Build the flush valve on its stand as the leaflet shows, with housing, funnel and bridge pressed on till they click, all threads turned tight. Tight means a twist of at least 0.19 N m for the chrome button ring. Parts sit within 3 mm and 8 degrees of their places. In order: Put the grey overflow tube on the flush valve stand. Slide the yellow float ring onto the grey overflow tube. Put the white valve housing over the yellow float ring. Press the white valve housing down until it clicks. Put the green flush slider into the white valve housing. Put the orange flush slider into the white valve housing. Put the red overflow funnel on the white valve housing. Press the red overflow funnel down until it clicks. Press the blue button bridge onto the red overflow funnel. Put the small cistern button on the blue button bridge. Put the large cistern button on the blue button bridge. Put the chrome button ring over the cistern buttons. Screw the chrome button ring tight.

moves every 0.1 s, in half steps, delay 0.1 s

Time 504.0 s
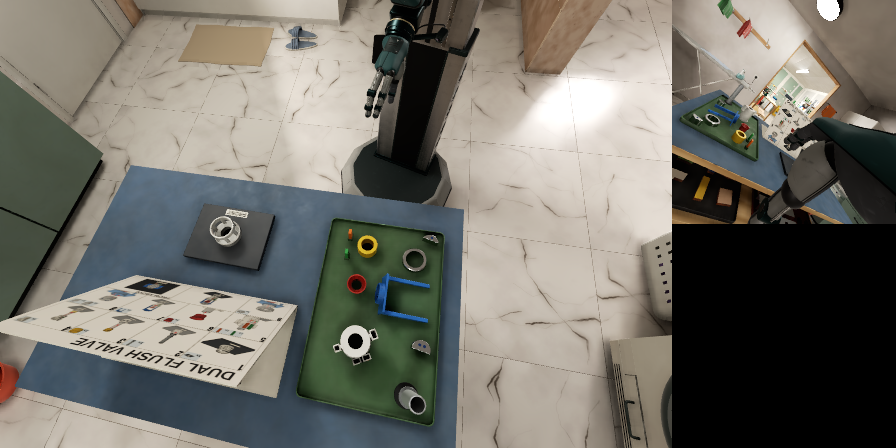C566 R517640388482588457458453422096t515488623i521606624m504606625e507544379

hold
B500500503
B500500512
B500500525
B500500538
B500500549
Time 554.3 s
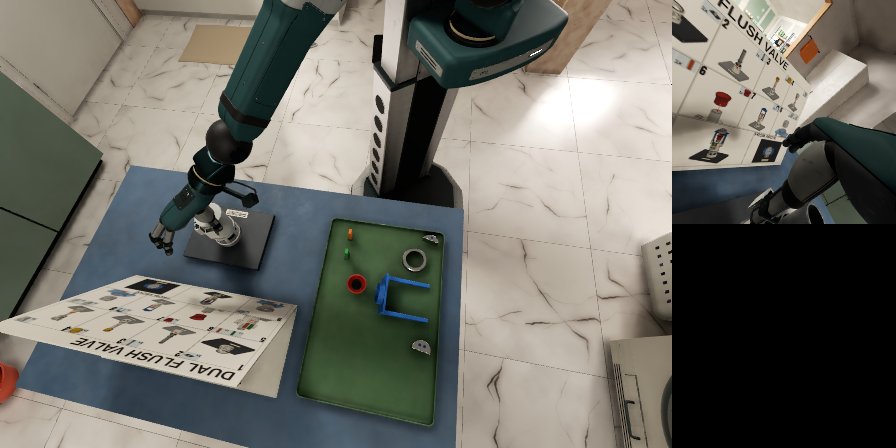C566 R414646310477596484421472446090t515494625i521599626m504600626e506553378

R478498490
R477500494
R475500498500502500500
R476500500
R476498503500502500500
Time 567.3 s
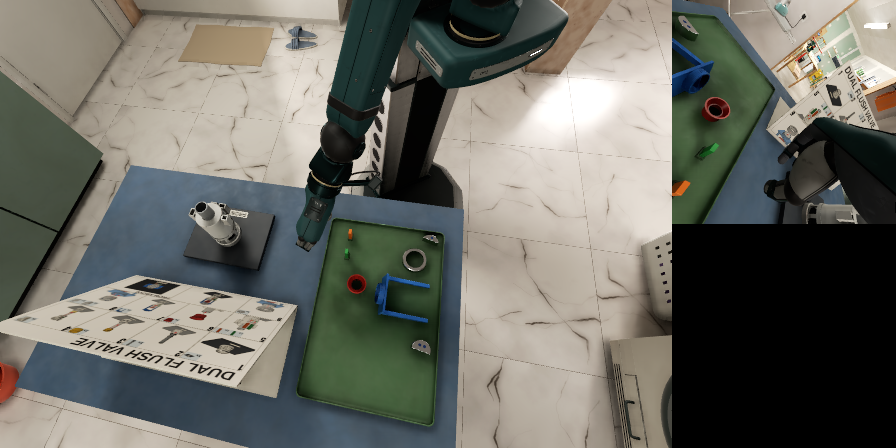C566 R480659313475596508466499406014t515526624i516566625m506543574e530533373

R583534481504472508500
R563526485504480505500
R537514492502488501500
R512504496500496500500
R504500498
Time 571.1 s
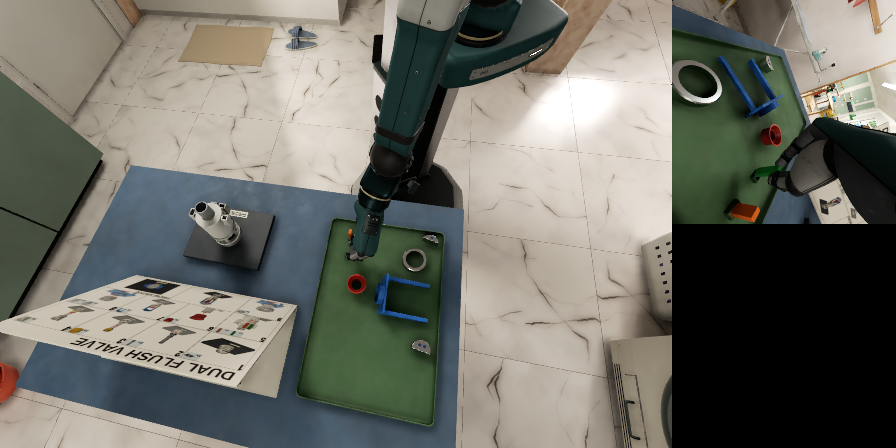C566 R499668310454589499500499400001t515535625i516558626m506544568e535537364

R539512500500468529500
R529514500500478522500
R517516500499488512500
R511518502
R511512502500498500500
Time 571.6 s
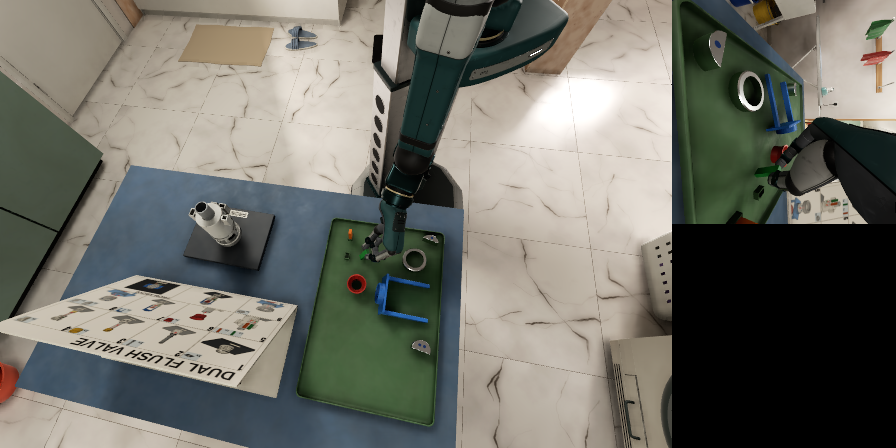C566 R506671309439578486522500402001t515535625i516558626m506544569e537542359

R513508502500498500500
R515508503500498500500
R514510505500498500500
R512512503500498500500
R512510503
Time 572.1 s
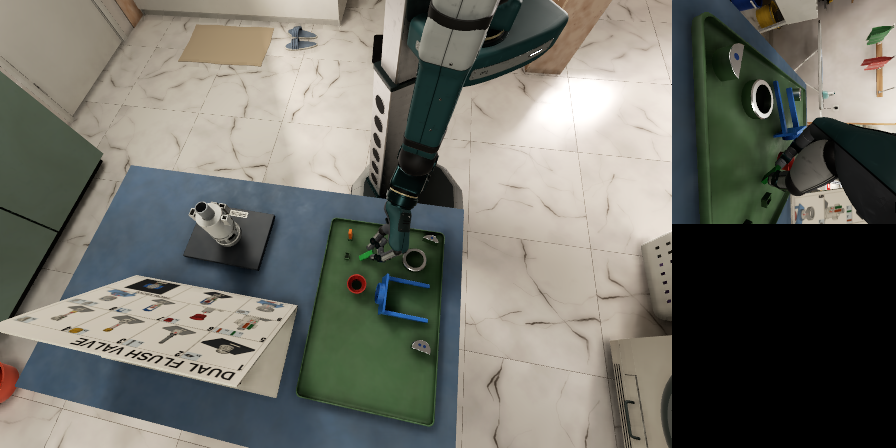C566 R510674310439578485524500403001t515535625i516558626m506544569e538544357

R508490503
R499468502499502497500
R476456508495516489500
R449456514489532480500
R432464519486542474500
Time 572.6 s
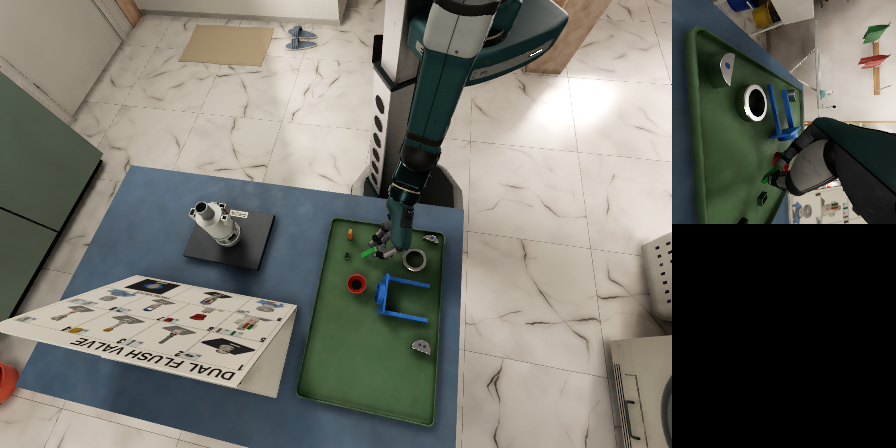C566 R508668312443581487516496401001t516535625i516557626m506544569e537537363

R423470520483546472500
R421474524481548470500
R418474524480548472500
R417474526479548474500
R416474527478548473500
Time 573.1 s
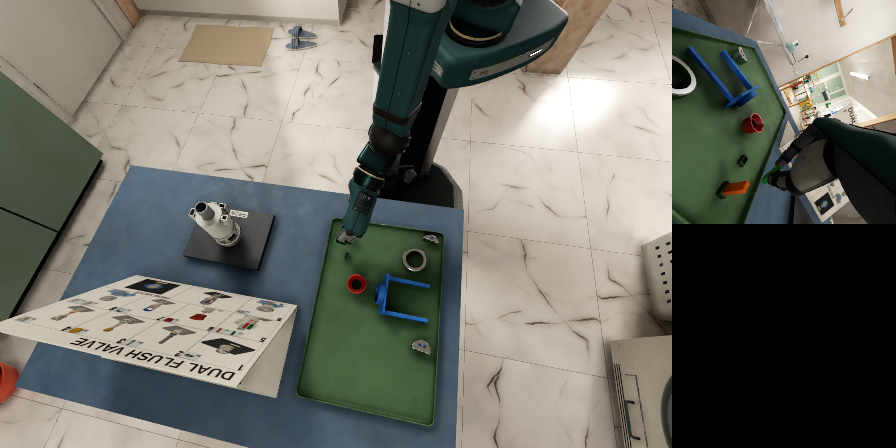C566 R488661317463592493470481406001t516535625i516558626m506544569e530533373

R416476530476548474500
R418476531476548474500
R418476531474548475500
R416476530473548476500
R417476533473546476500
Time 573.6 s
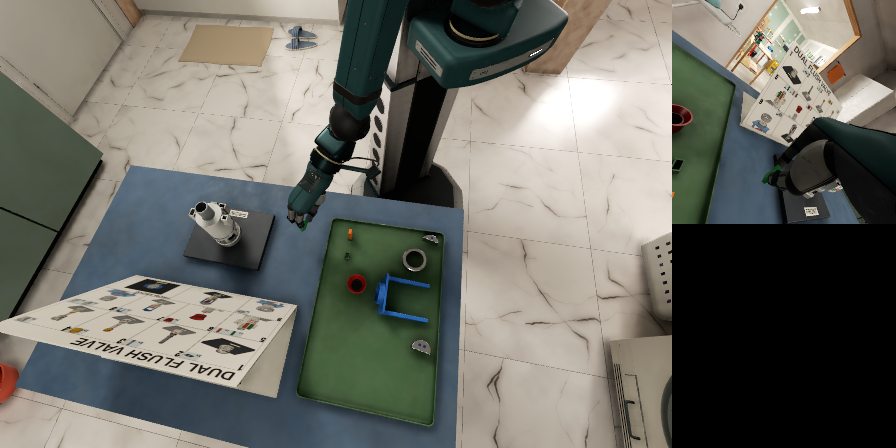C566 R467654324482597483428475435001t516535625i516558626m506544569e523531381

R416476535471546478500
R416476535470546480500
R416476535470546480500
R418476536469546479500
R418478536467546480500
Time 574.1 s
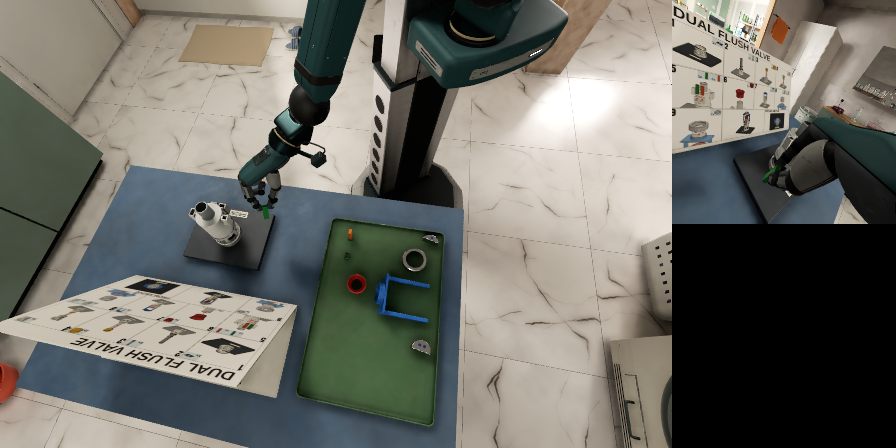C566 R445648332491592462404482479001t516535625i516558626m506544569e517532388

R418478536466544482500
R421478534468542483500
R435482528473534486500
R453488523481524492500
R474492514491514496500t499504499m500500501
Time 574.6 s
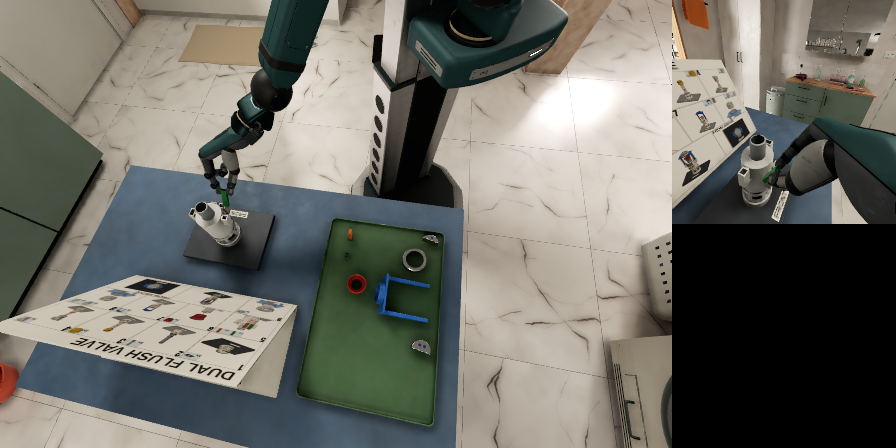C566 R426642338487580442402498519001t516535625i516558626m506544569e512535392

hold
hold
hold
R499502494
R497504486500498500500
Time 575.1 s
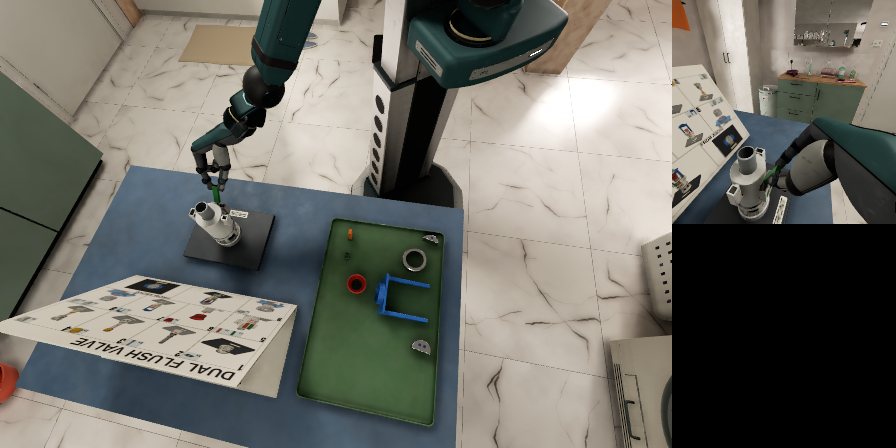C566 R423641340486579440403500523001t514535625i516558626m506544570e511535392

R496506481
R496504481500496500500
R496500481
R498498484
R500500490
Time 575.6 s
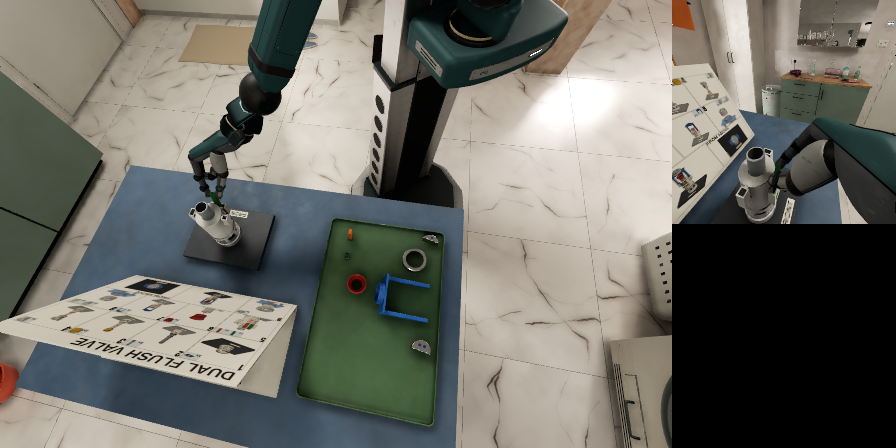C566 R423642335487579440402500520001t514535625i516558626m506544570e510537390

Rt502505499
hold
hold
R501500506
R502502511
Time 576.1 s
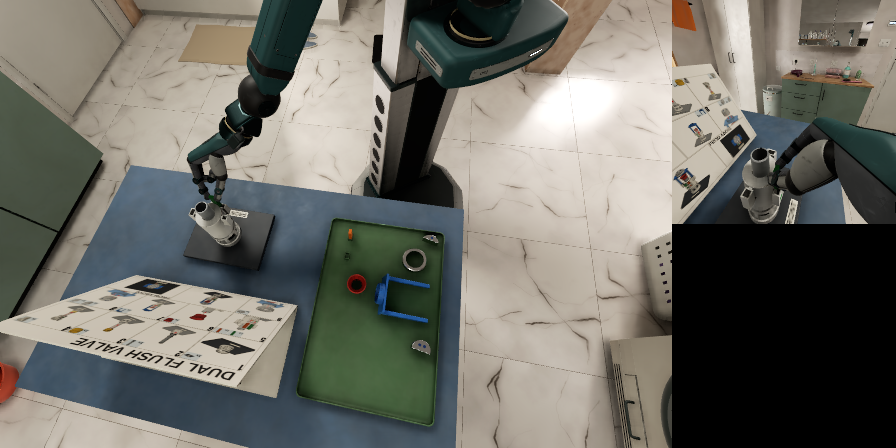C566 R422642334487579439402500520001t516535625i516558626m506544570e510538390

R503502514500502500500
R504502512
R503502509
hold
hold
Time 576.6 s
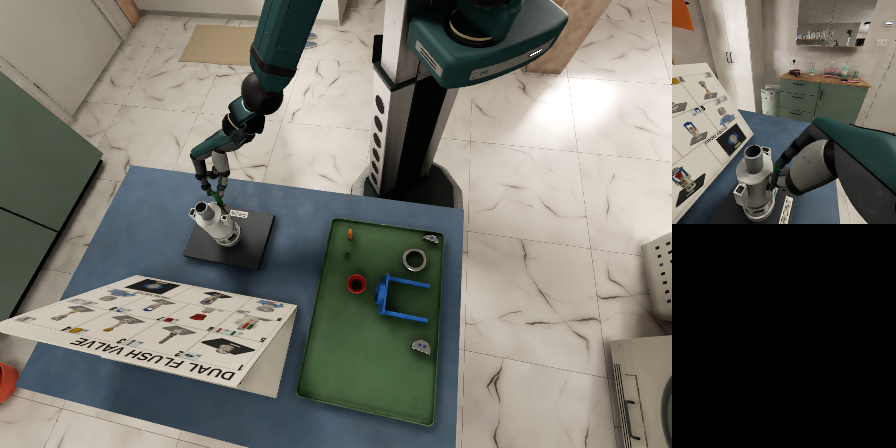C566 R423643337487579440402500521001t516535625i516558626m506544570e510537391

hold
R499504497
R499510494
R499512494
R499514497
R501518496t499504498
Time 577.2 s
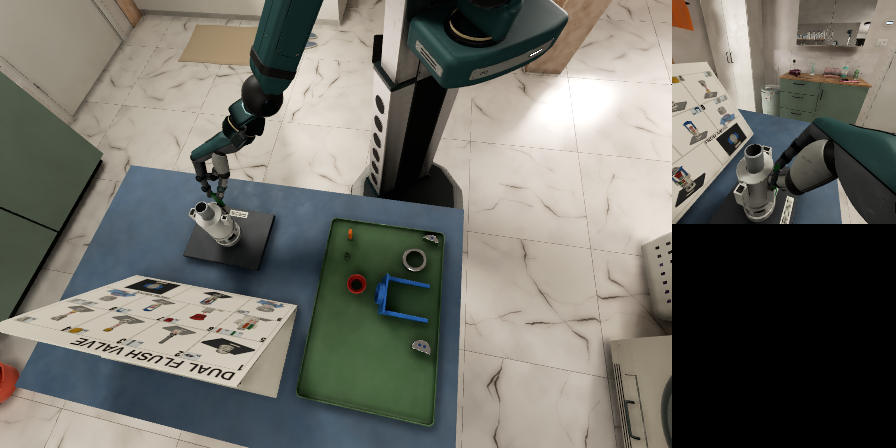C566 R423644336487578439402500521001t516535625i516558626m506544570e509539390

R498514492500498500500
R499508494
hold
hold
R500494500
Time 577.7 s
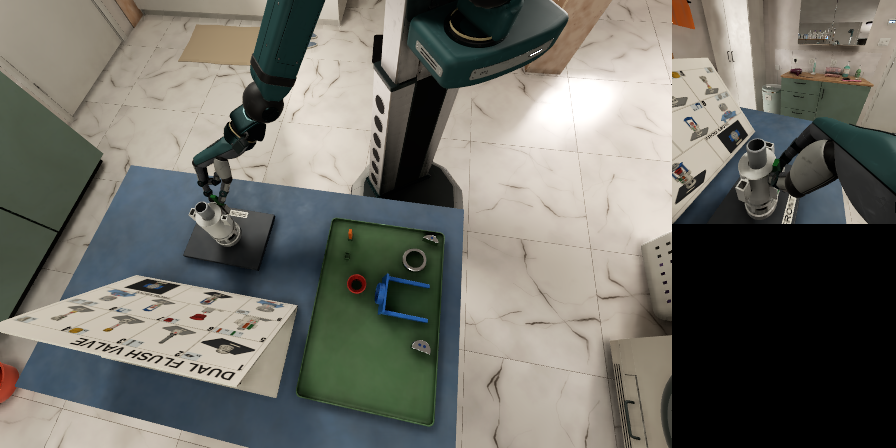C566 R423647335487579440402500521001t516534624i516557626m506544570e508540390

R500486500
R501486503500500500500
R501492506
R499498497
R498502489500498500500
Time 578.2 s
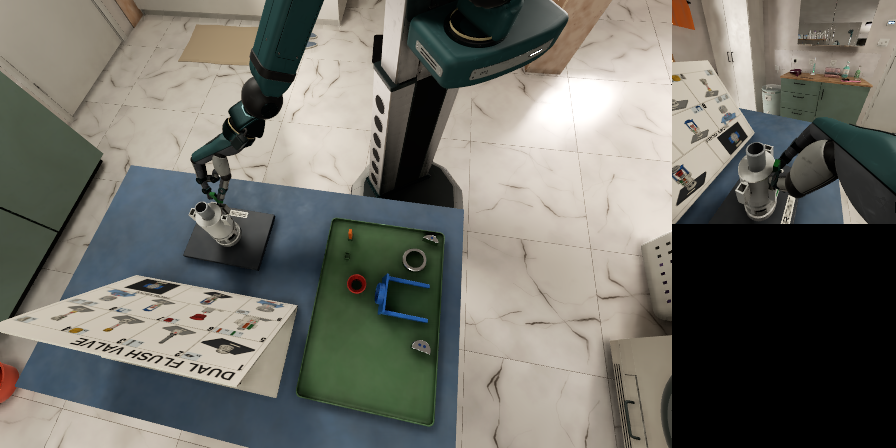C566 R423644336487579440402500521001t515534624i516557626m506544570e509538390

R498502489
hold
hold
hold
R502502508
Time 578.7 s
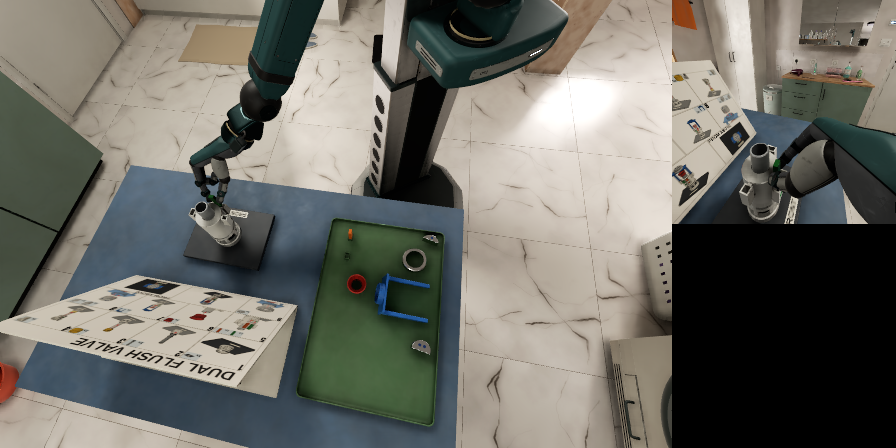C566 R422645334488579440402500520001t515534624i516557626m506544570e509539390

R504504515500502500500
R504504512
hold
hold
hold
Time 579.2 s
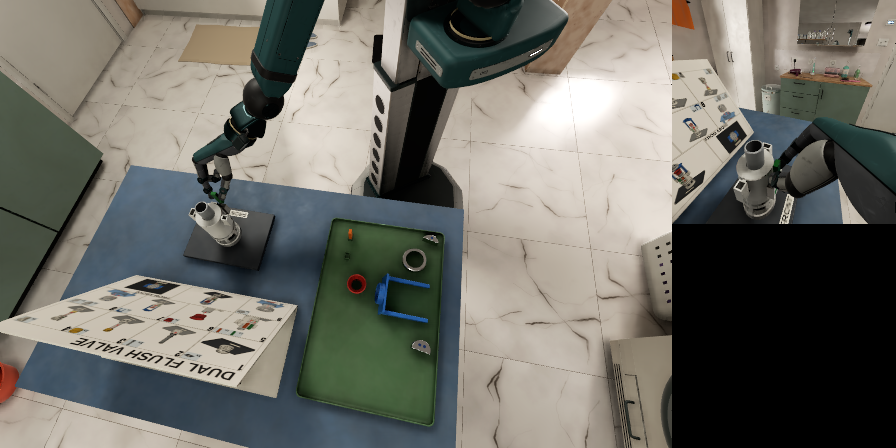C566 R423645336487579440402500521001t515534624i516557626m506544570e509539390

R498504499
R498508496
R499510497
R501508498
R501512498
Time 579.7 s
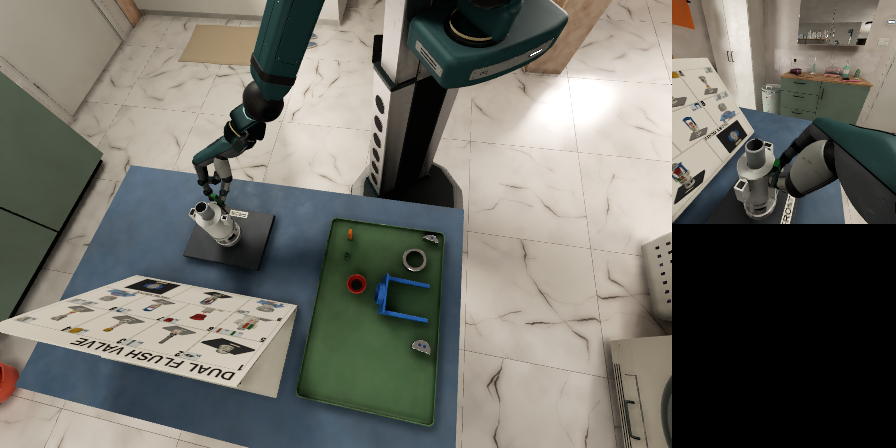C566 R423647335487579440402500521001t515534624i516557626m506544570e508540390

R499514497
R498510496
hold
hold
hold
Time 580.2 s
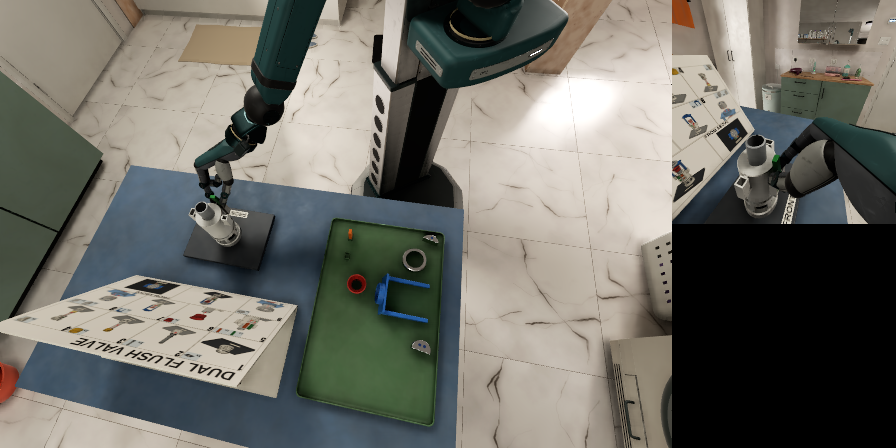C566 R423649335487579440402500521001t515534624i516557626m506544570e507541389

R502498501499500502500
R502496501495502504500
R502496501489506505500
R503498502484508506500
R503502502482510509500
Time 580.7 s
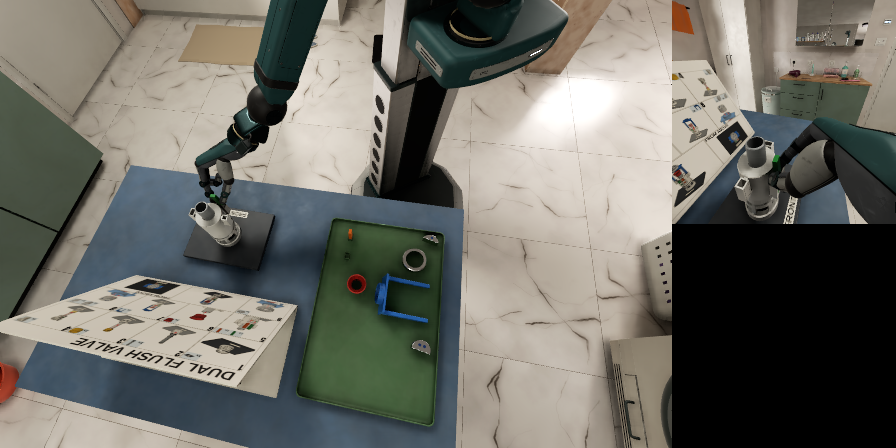C566 R423648335483575436403498523001t515534624i516557626m506544570e507541389

R503502502479508510500
R503504502482508509500
R502502501486506507500
R502502501492504504500
hold
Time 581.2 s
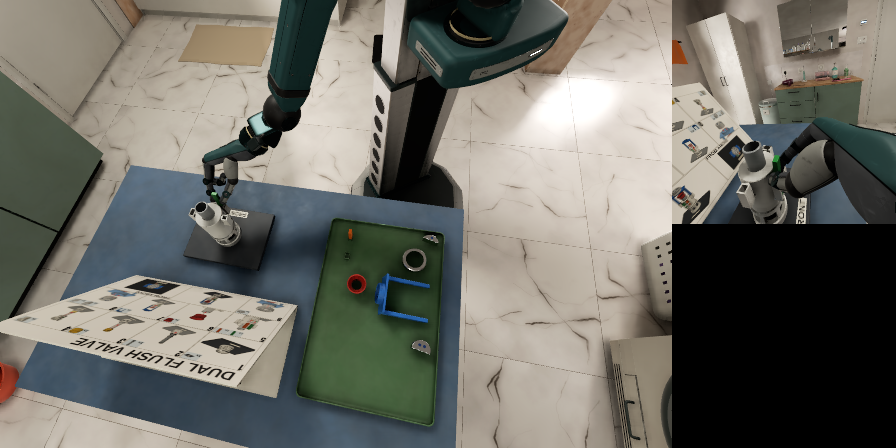C566 R423648335473562426405495530001t515534624i516557626m506544570e506544388

hold
R500498500500500500500
hold
R501502498498500503500
R502504497495500507500
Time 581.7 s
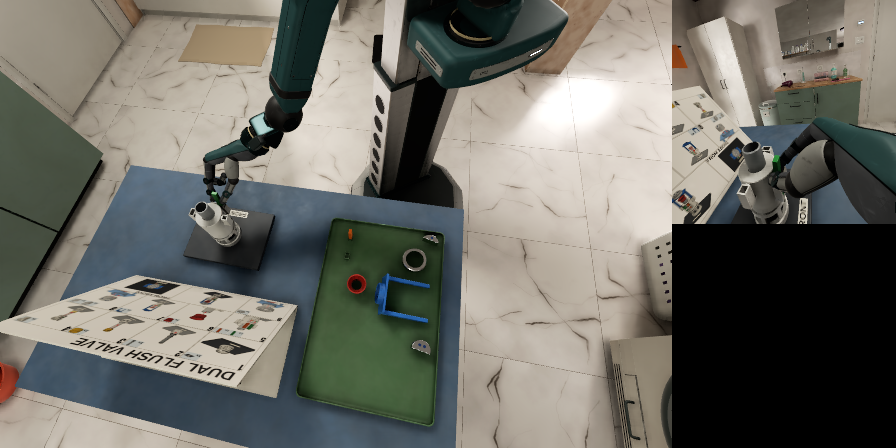C566 R423648335473562426405495531001t515534624i516557626m506544570e505544388

hold
hold
hold
R500502500
R500504500
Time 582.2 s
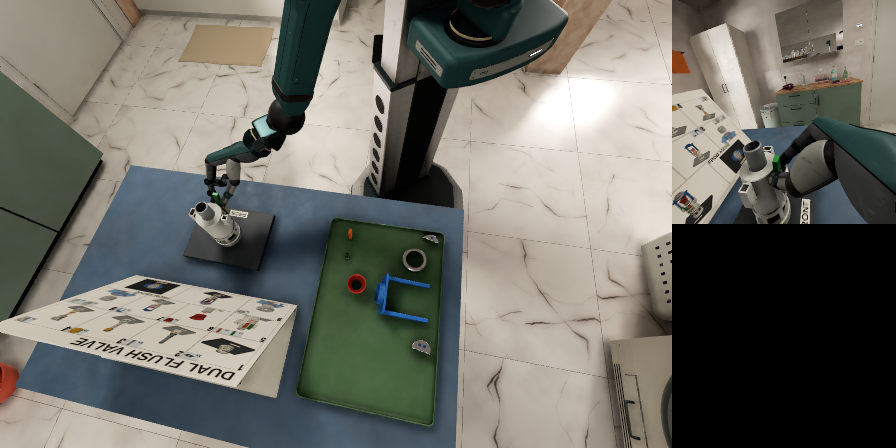C566 R423648335472560425405493531001t515534624i516557626m506544570e505545388

R500504500
R500502500
R500502500
R500504500
R500506500
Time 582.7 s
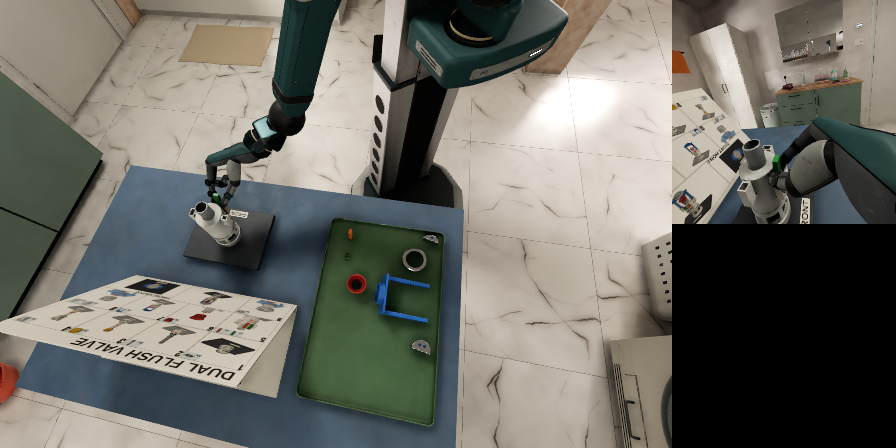C566 R423649335471560425405493531001t515534624i516557626m506544570e505546388

R500506500
hold
hold
R500502500
hold
R500500500
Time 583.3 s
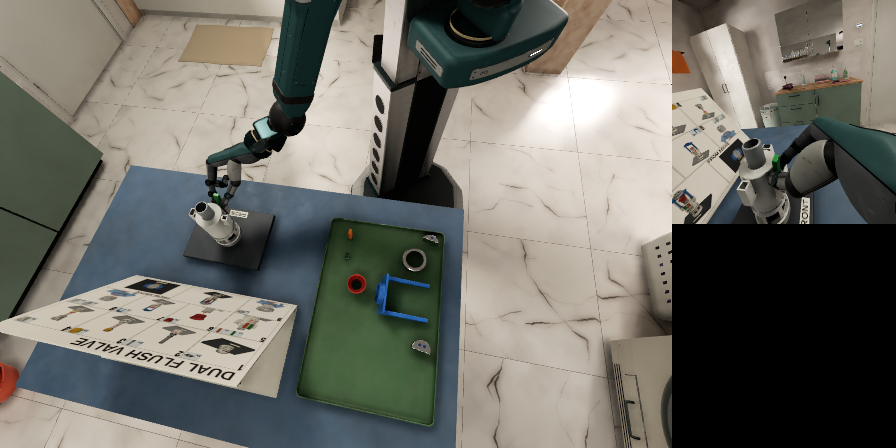C566 R423649335471559425405493531001t516534624i516557626m506544570e505546388

hold
R498500499
hold
R502498501
hold
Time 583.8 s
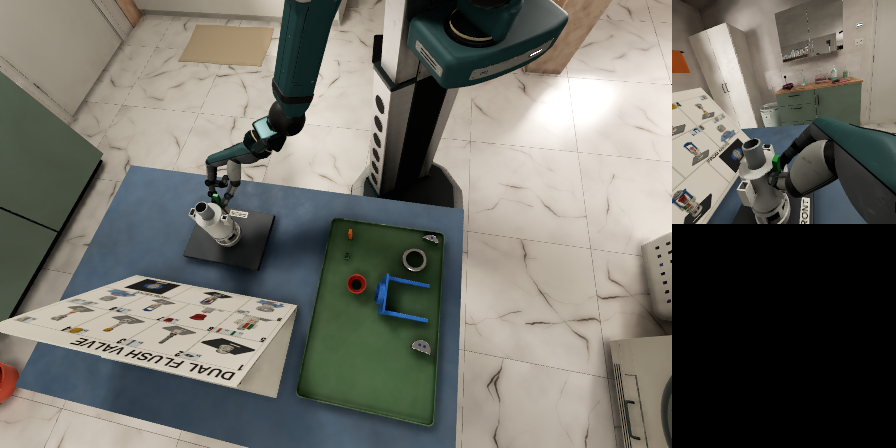C566 R423649335471560425405493531001t515534624i516557626m506544570e505546388

R502502501
hold
R500502500
R500504500
R500504500
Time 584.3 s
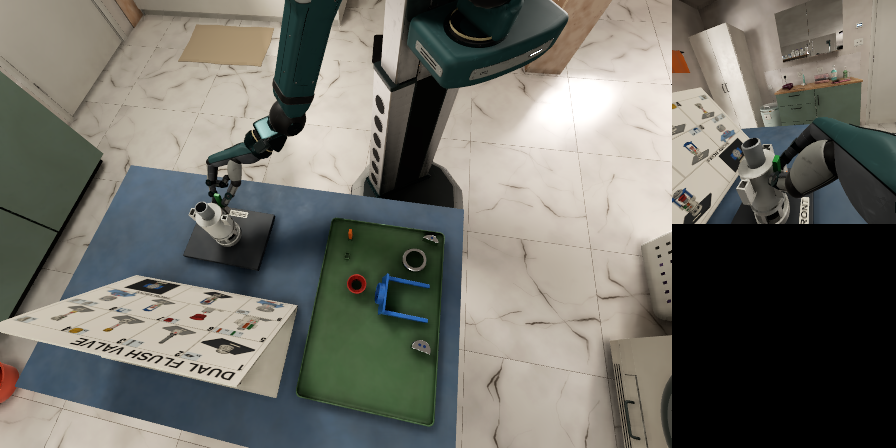C566 R424650335471560425405493531001t515534624i516557626m506544570e504546388

R498504499
hold
hold
hold
R500502500
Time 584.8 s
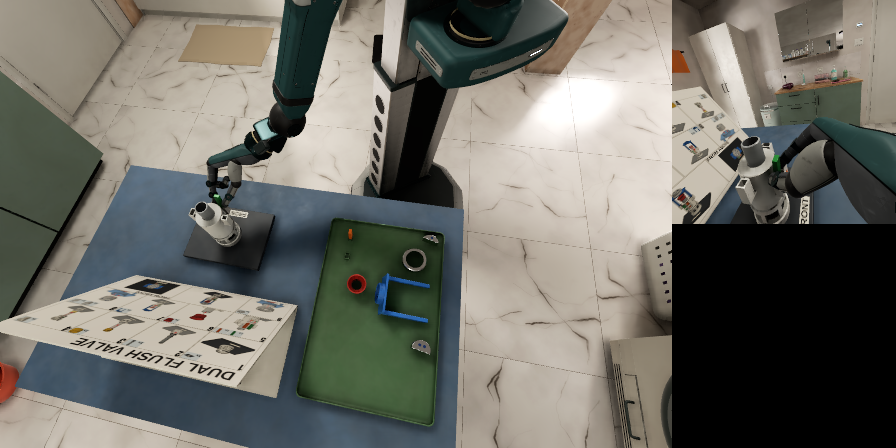C566 R423650335471560425405493531001t515534624i516557626m506544570e504547387

R500504500t500503500i500497499
R500504500t500501500i500499500
Rt500499500i500501500
Rt500497500i500503500
Rt500495500i499505500
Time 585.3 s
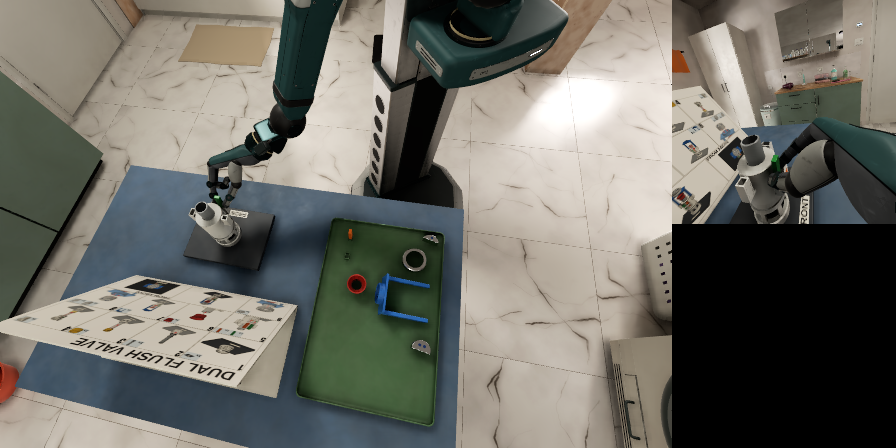C566 R423651335471560425405493531004t515532625i516558626m506544570e504547387

Rt500494499i499508499m500500502
Rt500498499i499505499
Rm500500502
Rt500501500m500500502
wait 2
R502482504
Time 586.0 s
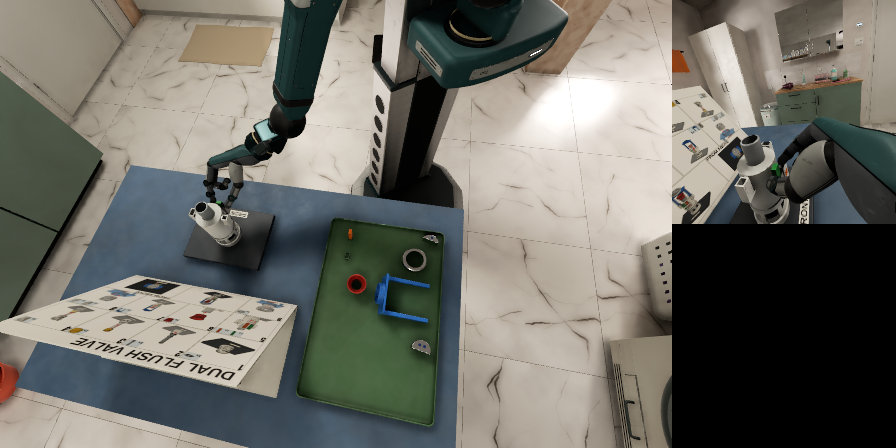C566 R423651335471560425405493531010t515529624i515565625m506544574e504547387

R505466506502500501500t500497500i500503500
R523472501512492503500
R543490493525482505500
R559504485538474509500
R571514481544468510500
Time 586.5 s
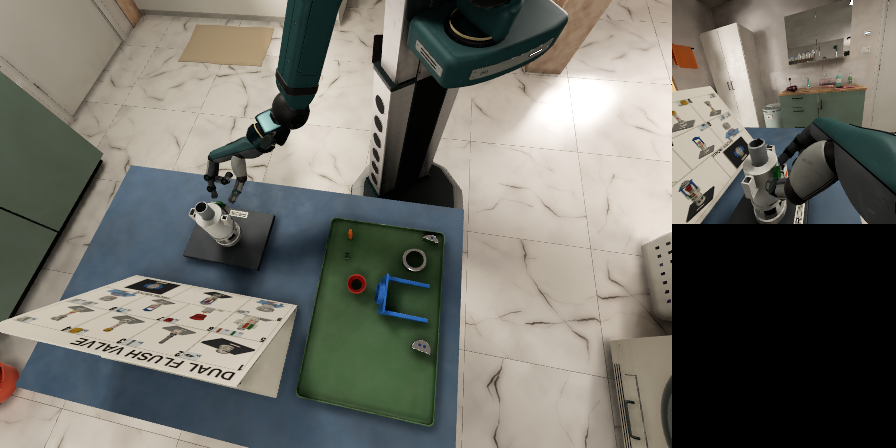C566 R430647335476568431403486521014t515526624i515567625m506544574e510539388

R577516480544464510500
R576516477543462512500
R576518477543460512500
R576518477540460513500
R575518479540460513500
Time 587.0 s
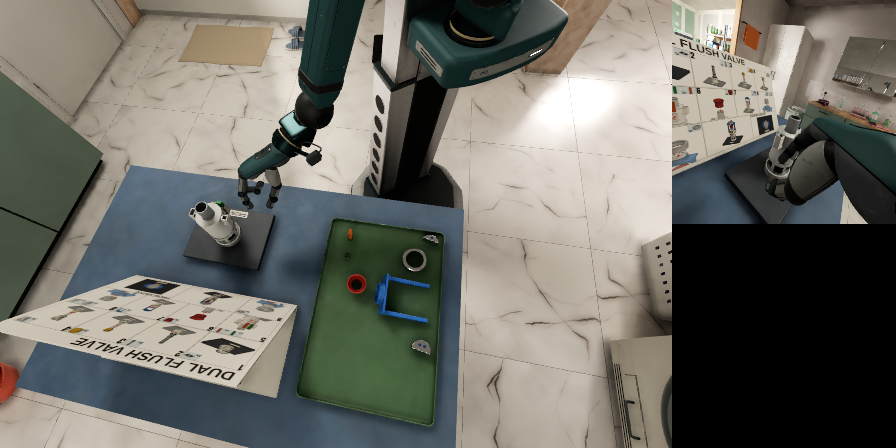C566 R451652331486589457406475479015t515526624i515568625m506544574e517534385

R573518477537458513500
R575520476537458513500
R575520479536456515500
R575518479534456514500
R577520480533454515500
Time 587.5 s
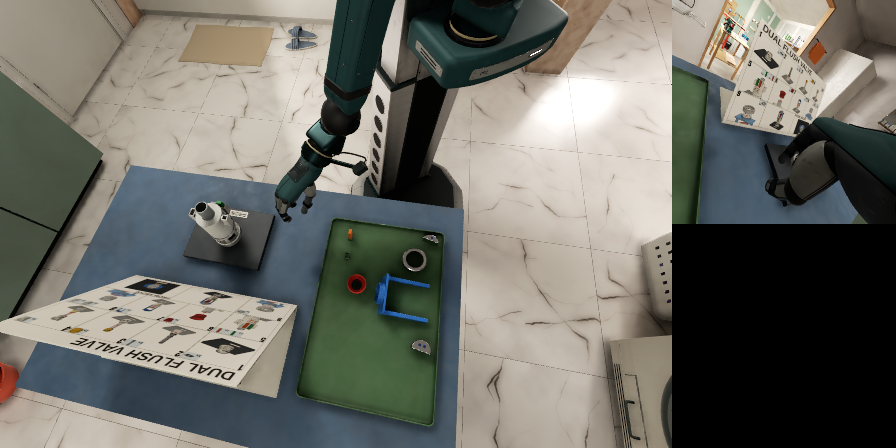C566 R470658327484598485427478436015t515526624i515568625m506544574e524532380

R574520480530454516500
R574520480530454516500
R573518482529454515500
R570518482527456514500
R558516486521462512500
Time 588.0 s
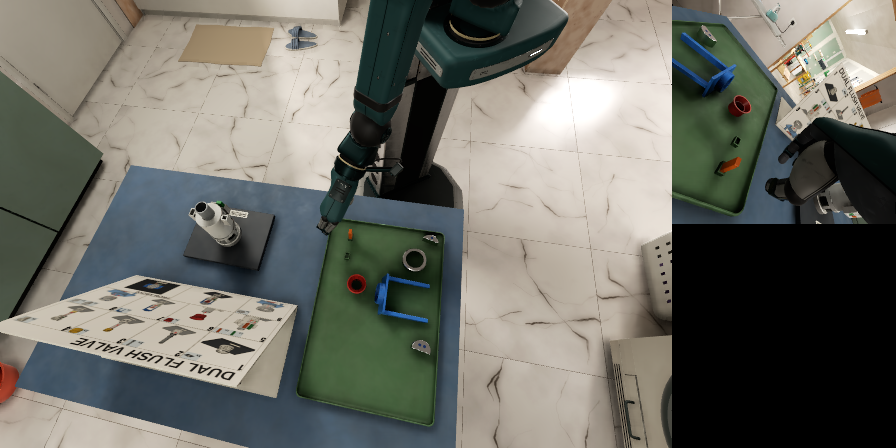C566 R489663324472596503464492407015t515526624i515568625m506544574e531531374

R541512489515472510500
R524506492507484505500
R509502497503496499500
hold
hold
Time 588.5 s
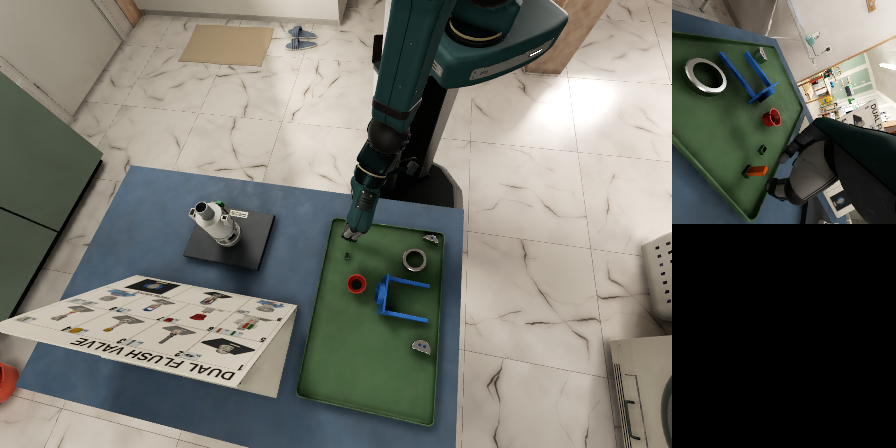C566 R496665322466594507481500402015t515526624i515568625m506544574e533531372

R501510498
R501522498
R500530500
R500528500
R500518500
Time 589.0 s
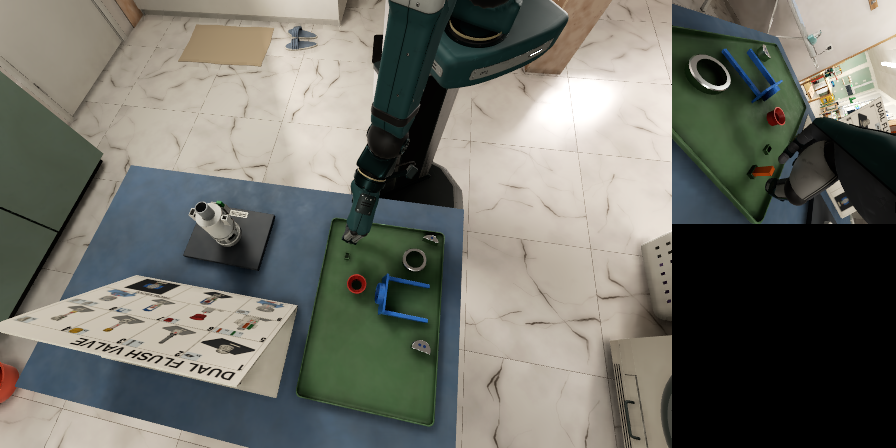C566 R496670322466594507481500402015t515526624i515568625m506544574e531535369

hold
hold
R502500501t500505500i500496500
hold
R500500500i500496500
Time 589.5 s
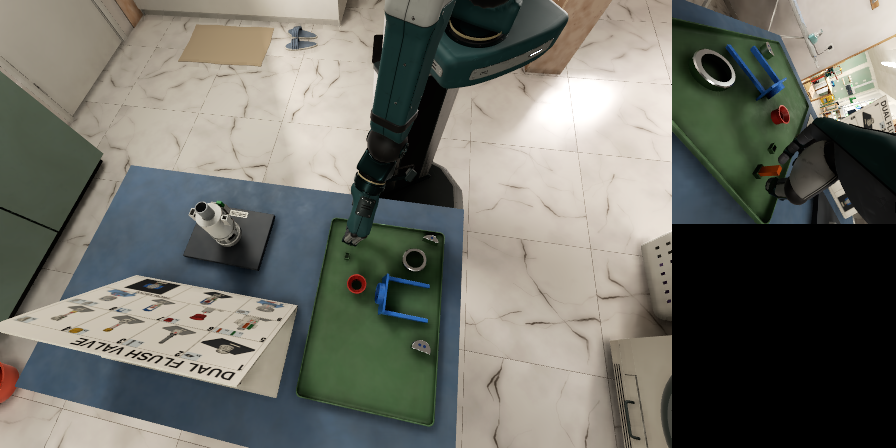C566 R496671322466594507481500402010t515529624i515565625m506544574e531536368

Rt500504500i500495500
hold
Rt500503500i500495500
Rt500503500i501495500
Rt500503500i501495500
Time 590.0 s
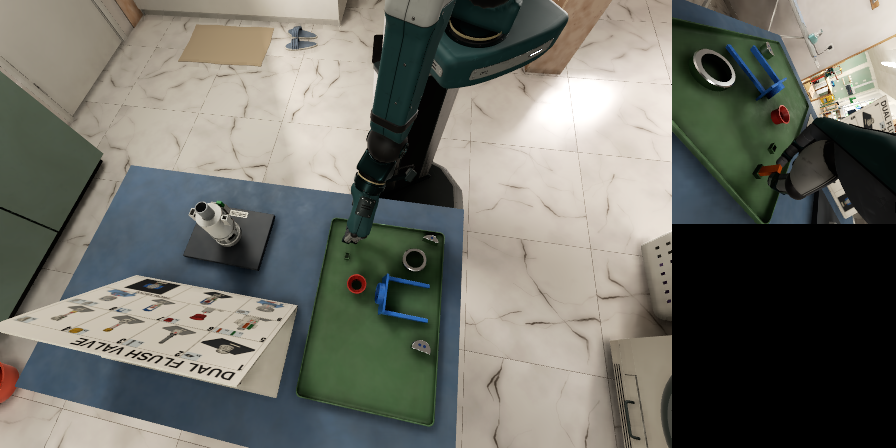C566 R496671322466594507481500402003t515533624i516559626m506544574e531536368

Rt500499500i500499500
Rt500504499i500496498m500500499
Rt501505498i501495498m500500497
Rt501507498
Rm500500497
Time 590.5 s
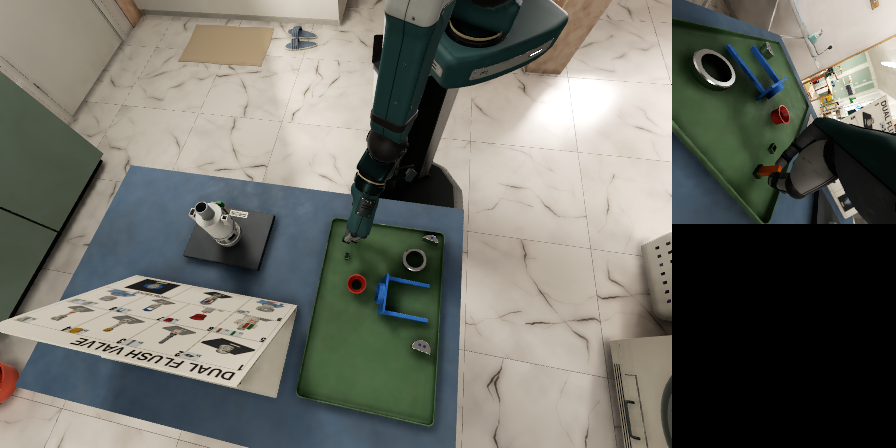C566 R496671322466594507481500402002t515534624i516557625m506544572e531536368

Rt500505499i500495499m500500497
Rm500500497
R500496500m500500497
R500480500t501504499i501496499
R500458500t501503499
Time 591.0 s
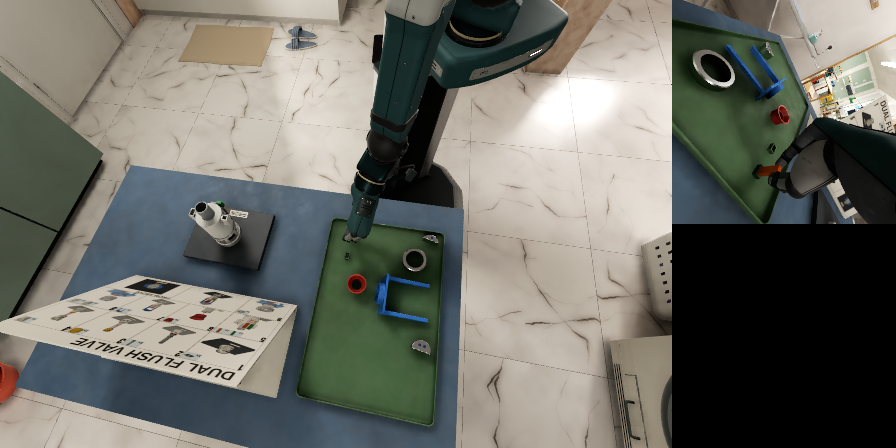C566 R496669322466594507481500402002t515534624i516557626m507544567e531535369

R502432501
R500410500t500503499i500497499m500500501
R496400502498502499500
R488398504497508498500m500499502
R463410508491522492500
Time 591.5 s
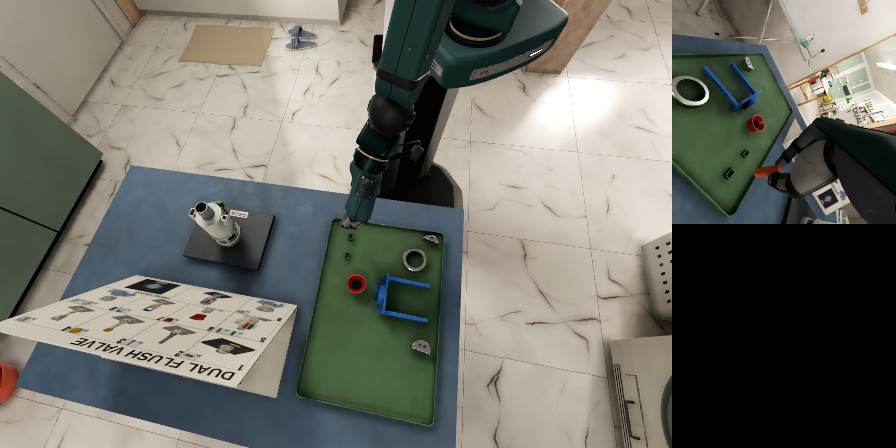C566 R495646322466594506479499402002t515534624i516557626m507544568e542520384

R437430518486538485500
R419462522481548482500
R413488525477552480500
R409498527475554480500
R408500529474552482500t500503500
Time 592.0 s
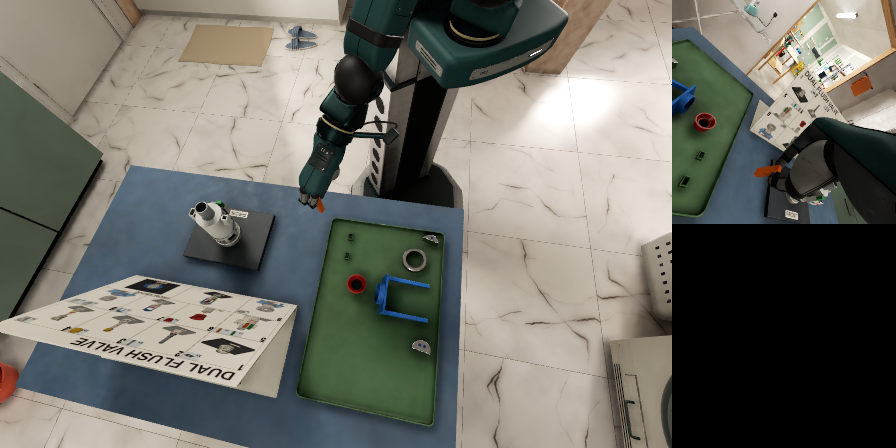C566 R476637327484599499439489422002t515534624i516557626m507543569e538518391

R408500532472552484500
R407502533472552484500
R405502532470552484500
R404502534469552486500
R405502537469550486500
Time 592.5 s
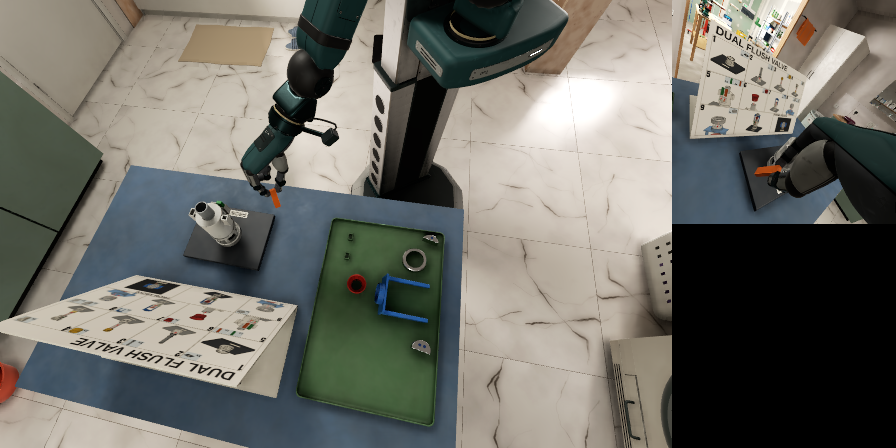C566 R452637334495597476408486464002t515534625i516557626m507543569e527523392

R405502537466550486500
R406504535465550488500
R406506535465548488500
R406516535463546490500
R414526534467542492500
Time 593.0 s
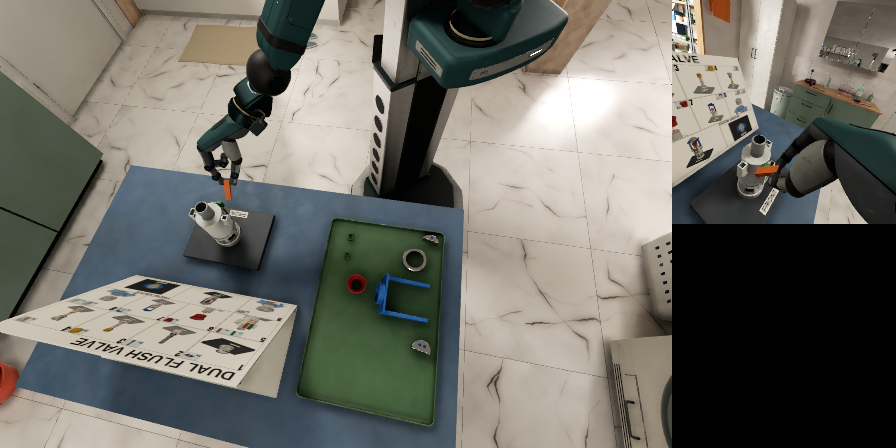C566 R427638341490586449401495512002t515534625i516557626m507543569e515531394

R445540523477526494500
R478548511491510499500
R494534505
R499512504500500500500
hold
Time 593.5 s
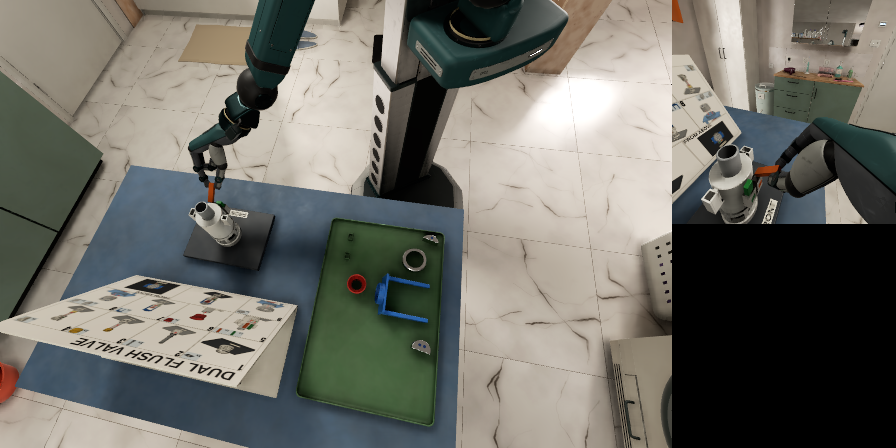C566 R419646344486581442403500524002t515534625i516557626m507543569e508539393

hold
R501500491
R501498484500498500500
R500492486
R498488489500498500500
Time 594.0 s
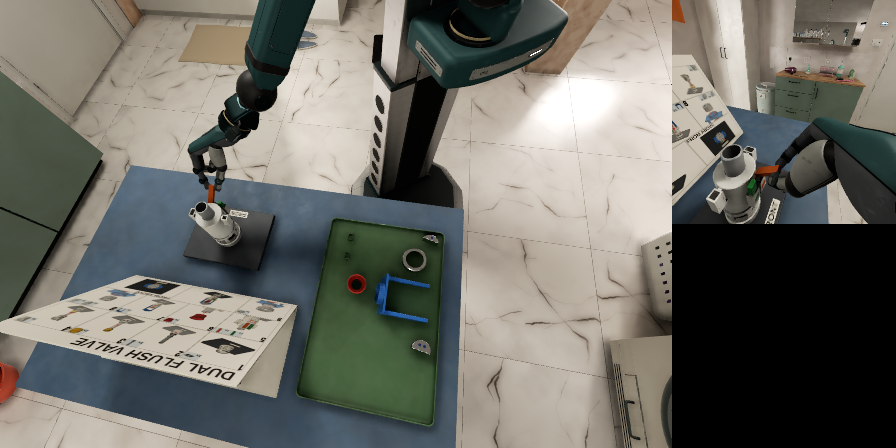C566 R419645342486580442403500523002t515534625i516557626m507543569e508539393

R496486488
R497488486500498500500
R500492490
hold
hold
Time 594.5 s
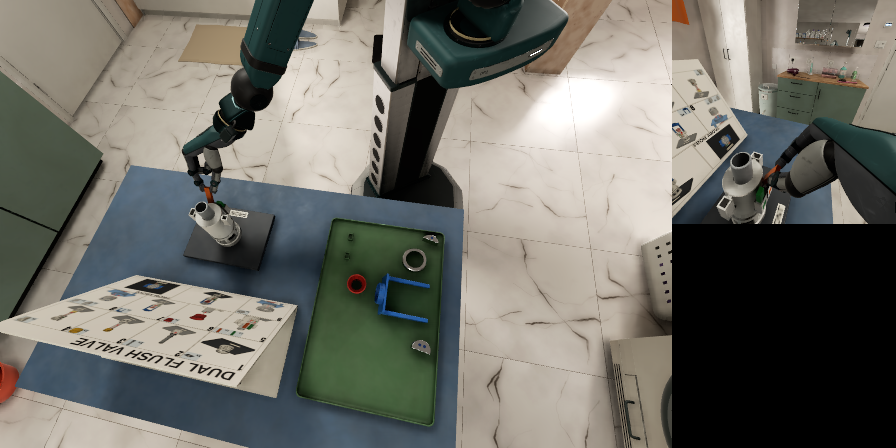C566 R419642339487580442402500522002t515534625i516557626m507543569e509538392

hold
R501500496496502502500
R498500492493502503500
R497502491494502501500
R498504492
R499504494
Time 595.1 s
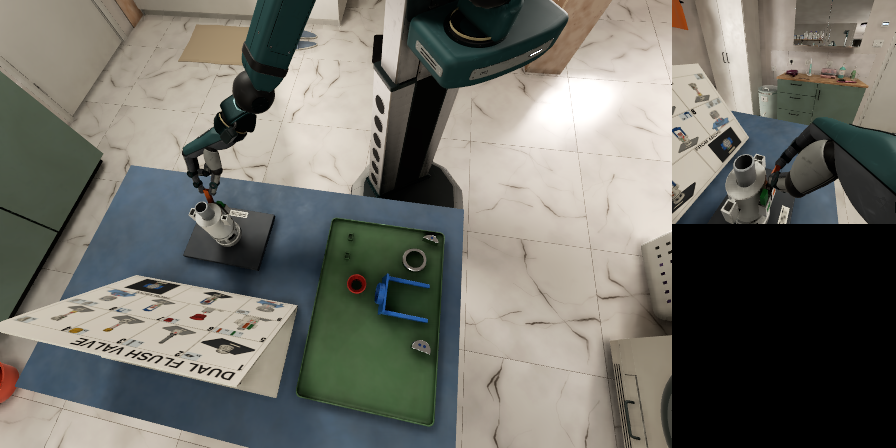C566 R418643338485578440403500523002t515534625i516557626m507543569e508539391

R499504497
R500506500
R500508500
hold
hold
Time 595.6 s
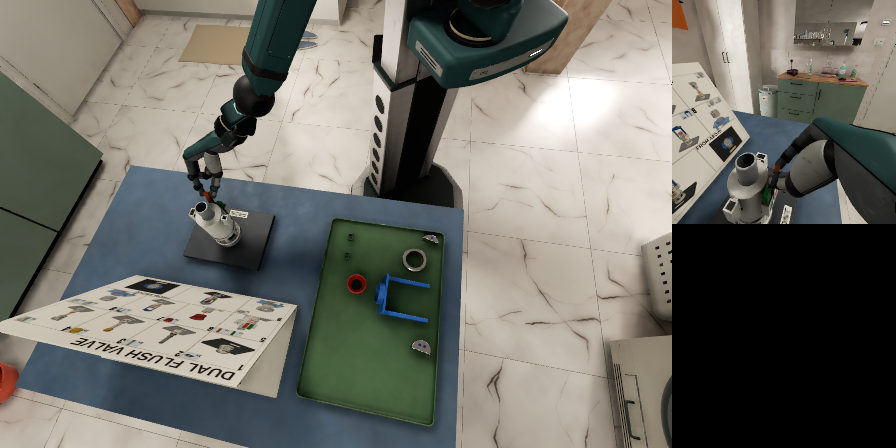C566 R418644337485578439403500523002t515534625i516557626m507543569e508540391

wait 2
R500500500
R501500503
R501500506
R502502508
R503502507499502502500
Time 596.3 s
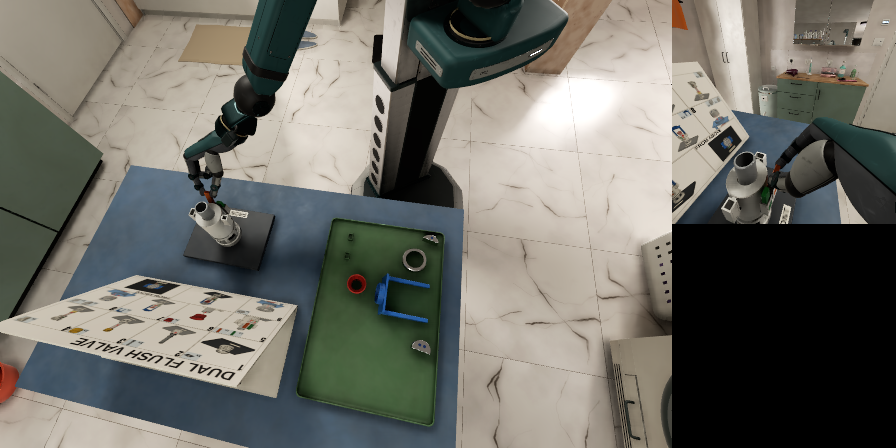C566 R418644338485578440403500523002t515534625i516557626m507543569e508540391

R501504503
R500506500500500500500
hold
hold
hold
